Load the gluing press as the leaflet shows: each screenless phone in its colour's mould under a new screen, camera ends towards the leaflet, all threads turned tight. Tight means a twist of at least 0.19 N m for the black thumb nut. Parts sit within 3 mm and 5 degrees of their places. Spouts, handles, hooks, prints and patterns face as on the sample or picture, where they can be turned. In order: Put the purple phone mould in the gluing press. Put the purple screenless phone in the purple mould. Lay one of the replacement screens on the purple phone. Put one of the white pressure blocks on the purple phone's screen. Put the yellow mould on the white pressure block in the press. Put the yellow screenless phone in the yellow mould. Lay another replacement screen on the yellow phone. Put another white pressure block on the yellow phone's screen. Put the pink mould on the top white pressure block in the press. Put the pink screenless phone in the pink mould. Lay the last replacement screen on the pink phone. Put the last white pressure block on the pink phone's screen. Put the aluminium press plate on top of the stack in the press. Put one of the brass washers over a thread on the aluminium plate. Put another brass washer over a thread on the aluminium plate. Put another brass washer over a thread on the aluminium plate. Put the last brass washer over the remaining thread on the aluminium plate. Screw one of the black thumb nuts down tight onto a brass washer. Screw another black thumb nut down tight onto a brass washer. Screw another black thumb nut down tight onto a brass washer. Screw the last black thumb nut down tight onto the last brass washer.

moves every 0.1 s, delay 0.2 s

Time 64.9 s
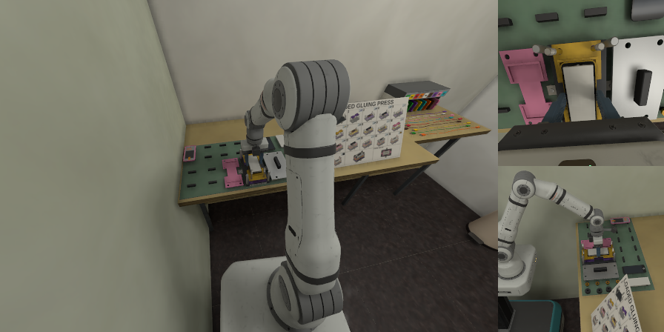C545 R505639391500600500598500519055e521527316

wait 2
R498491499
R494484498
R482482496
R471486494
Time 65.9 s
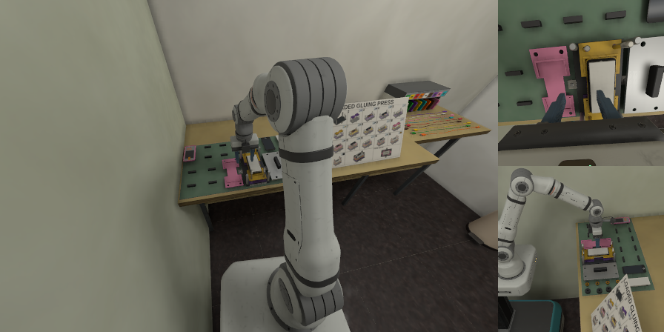C545 R490633388500600500598500519055e516526312

R476523495
R489521498
R497512500
hold
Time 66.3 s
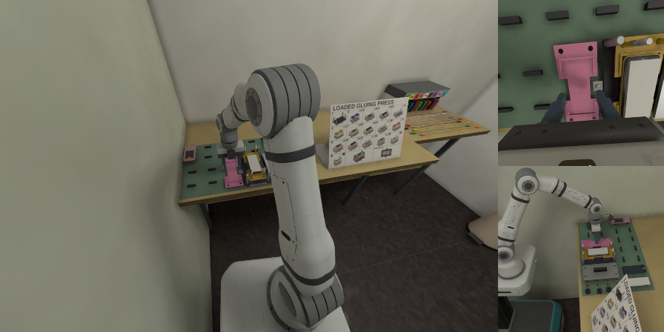C545 R479641386500600500598500519055e510529316

R500500499
hold
hold
R500506500
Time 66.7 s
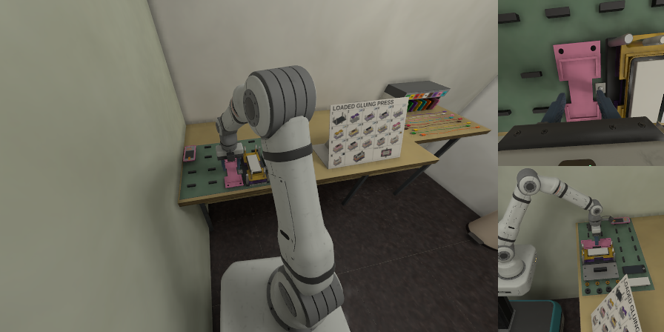C545 R479642386500600500598500519055e510529316

R500512500
R500514500
R500510500
R501505500
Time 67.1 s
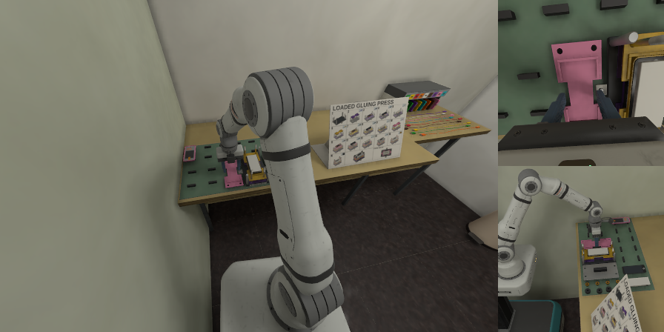C545 R479646386500600500598500519055e509531318

hold
R500500500
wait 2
R500500500500500500483
hold
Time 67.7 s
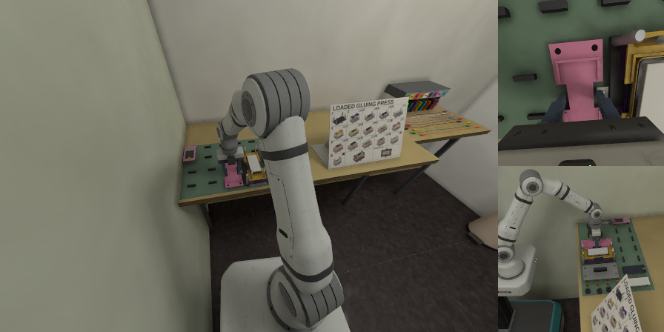C545 R479647386500600500598500519055e509531319

hold
hold
hold
R500499500500500500492
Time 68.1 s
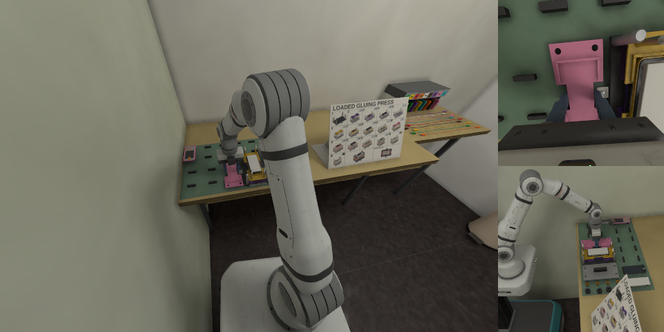C545 R479647386500600500598500519045e509531319

R500495500
R500486500
R502473500
R503460500
R509452501
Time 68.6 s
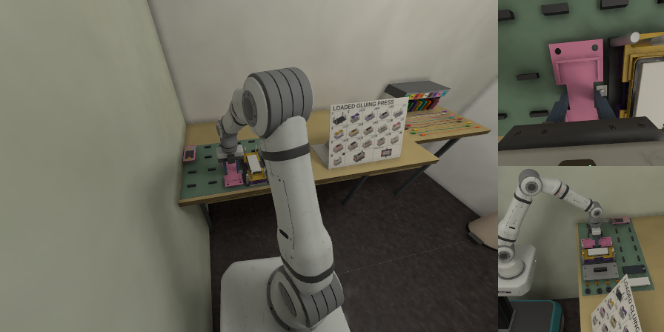C545 R480640386500600500598500519045e510529316

R516450503
R527461506
R537478508
R542494509
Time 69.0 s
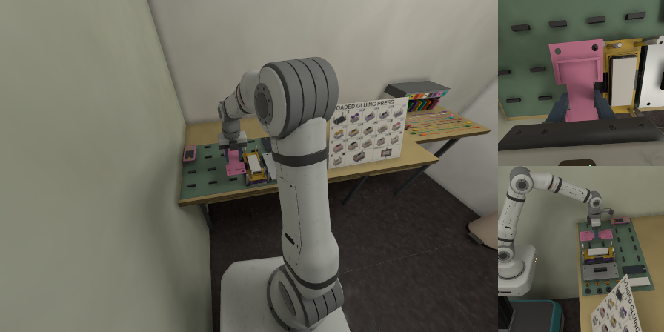C545 R485624387500600500598500519045e516524309

R541502508
R534505506
R525509505
R515509504
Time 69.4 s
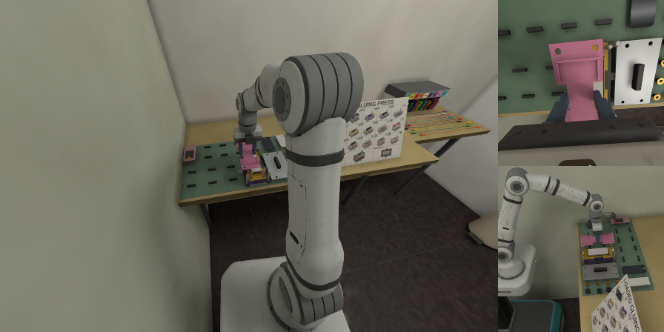C545 R501623390500600500598500519045e521523309

R507505502
hold
R500499499
hold
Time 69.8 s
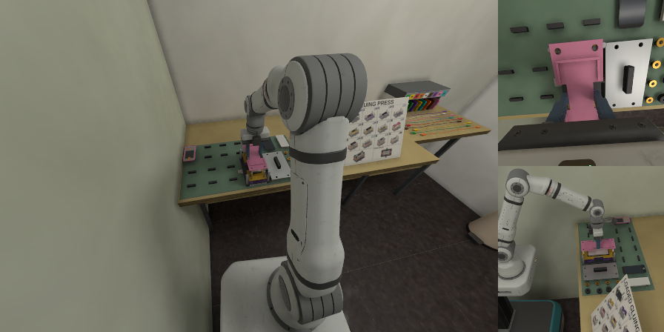C545 R506625391500600500598500519045e523524310

hold
R500503499
R499508499
R499512500
R500514500
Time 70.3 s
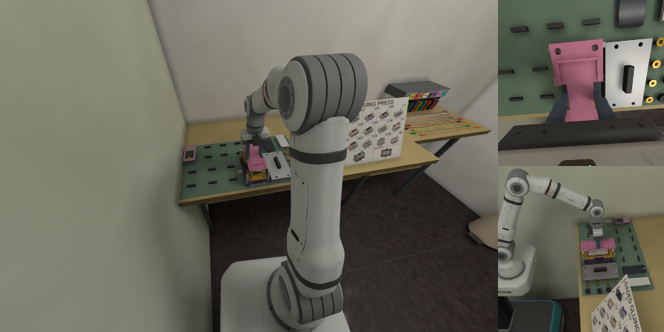C545 R505626391500600500598500519045e522524310

R500518500
R500521500
R500518500
R500512500
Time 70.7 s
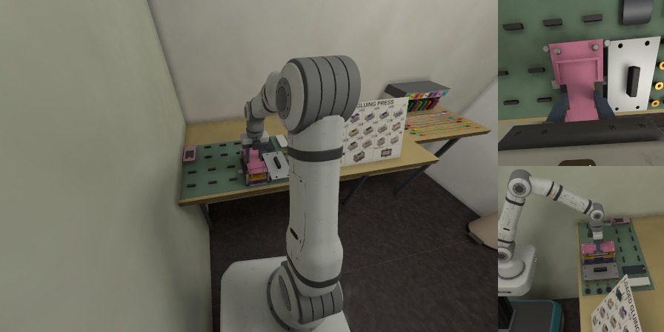C545 R505633391500600500598500519045e522526314

hold
R500501500
hold
hold
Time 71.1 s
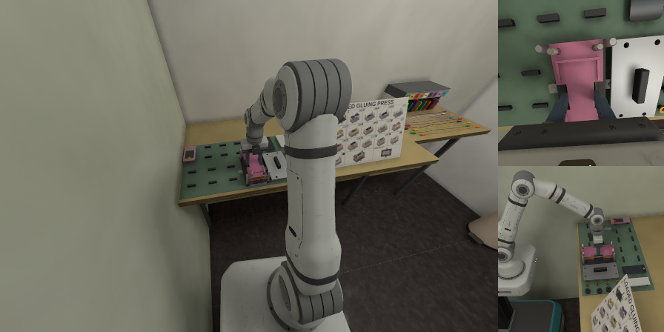C545 R505637391500600500598500519045e521527315

R500500500500500500510
R500500500500500500508
hold
hold
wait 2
